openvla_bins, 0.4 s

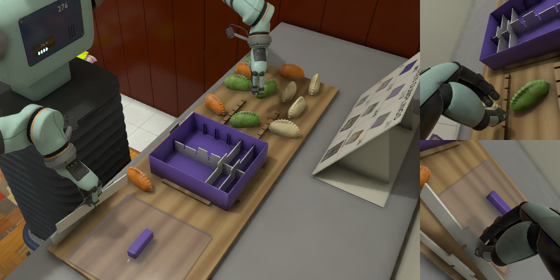R -270 128 946, -14 66 74, 84 48 -27, 0, tips 13 31 104, 18 45 105, 4 43 106. L 128 -148 1205, -1 73 68, -11 -68 73, 14, tips 13 -26 104, 18 -53 105, 4 -53 105. Base. Camera 842, 1 -73 -68

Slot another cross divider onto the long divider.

173 82 124 109 143 105 0 128 128 128 128 128 128 128 128 128 128 128 128 128 128 128 47 128 128 128 128 128 128 128 128 128 128 128 128
